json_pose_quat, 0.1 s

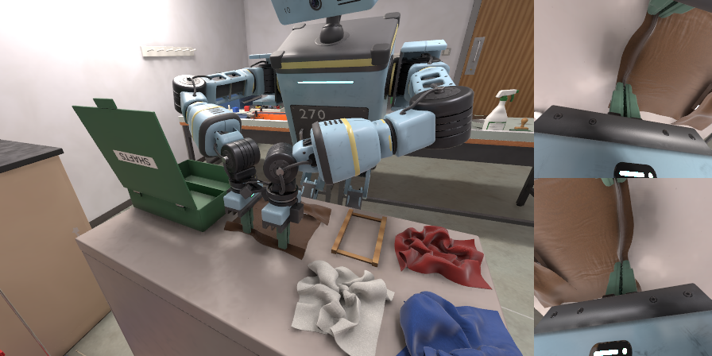R 510 -89 15, 0 0 -100, 100 0 0, 2. L 527 25 18, 0 0 -100, -100 1 0, 2. Base. Camera 946 226 420, -78 -44 -44, -47 88 -5
{"right": {"position": [0.510, -0.089, 0.015], "rotation": [0.001, -0.709, -0.706, 0.002], "gripper": 0.002}, "left": {"position": [0.527, 0.025, 0.018], "rotation": [0.001, -0.703, 0.711, 0.002], "gripper": 0.002}, "base": [0.000, 0.000, 0.000]}

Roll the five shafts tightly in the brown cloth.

{"right": {"position": [0.522, -0.089, 0.018], "rotation": [0.001, -0.709, -0.706, 0.001], "gripper": 0.003}, "left": {"position": [0.533, 0.025, 0.021], "rotation": [0.001, -0.703, 0.711, 0.001], "gripper": 0.005}}
